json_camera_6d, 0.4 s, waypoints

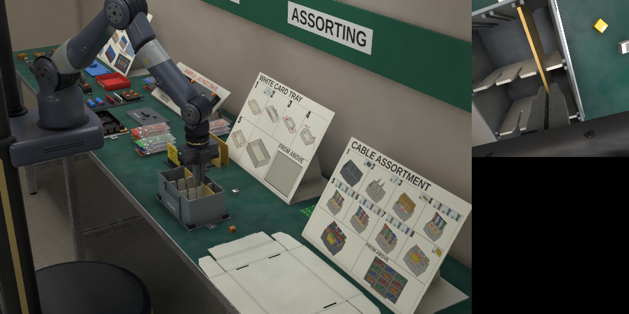R -106 71 1950, 1 89 45, 86 -23 45, 2. Base. Camera 1000, 0 -90 -44
{"arm": {"position": [-0.106, 0.071, 1.950], "rotation": [-0.506, -0.382, 0.773, 0.862, -0.233, 0.450], "gripper": 0.002}, "base": [0.000, 0.000, 0.000]}

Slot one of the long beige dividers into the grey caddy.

{"arm": {"position": [-0.105, 0.071, 1.950], "rotation": [-0.506, -0.382, 0.774, 0.863, -0.233, 0.449], "gripper": 0.014}, "base": [0.000, 0.000, 0.000]}
